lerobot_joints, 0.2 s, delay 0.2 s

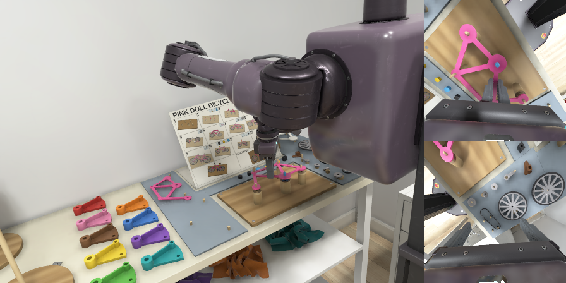R joints 112 73 -116 128 -82 2 87, 360 -294 944, -1 1 -100, 84 -55 -1, 110. L joints 100 12 -114 105 -66 4 44, 394 8 880, -1 0 -100, -68 73 0, 9. Torso joints 736. Base. Camera -305 587 1376, 81 -44 -37, -52 -84 -13
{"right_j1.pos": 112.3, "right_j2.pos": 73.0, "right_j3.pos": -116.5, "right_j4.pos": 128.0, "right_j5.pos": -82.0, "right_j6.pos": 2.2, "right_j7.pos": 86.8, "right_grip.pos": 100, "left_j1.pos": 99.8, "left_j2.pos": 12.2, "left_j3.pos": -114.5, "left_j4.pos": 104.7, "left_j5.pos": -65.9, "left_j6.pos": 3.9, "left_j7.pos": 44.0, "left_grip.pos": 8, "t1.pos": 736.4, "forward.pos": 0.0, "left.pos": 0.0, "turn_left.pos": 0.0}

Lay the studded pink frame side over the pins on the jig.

{"right_j1.pos": 112.3, "right_j2.pos": 73.0, "right_j3.pos": -116.5, "right_j4.pos": 128.0, "right_j5.pos": -82.0, "right_j6.pos": 2.2, "right_j7.pos": 86.9, "right_grip.pos": 100, "left_j1.pos": 98.6, "left_j2.pos": 11.8, "left_j3.pos": -115.2, "left_j4.pos": 103.8, "left_j5.pos": -65.1, "left_j6.pos": 2.8, "left_j7.pos": 43.5, "left_grip.pos": 0, "t1.pos": 736.4, "forward.pos": 0.0, "left.pos": 0.0, "turn_left.pos": 0.0}
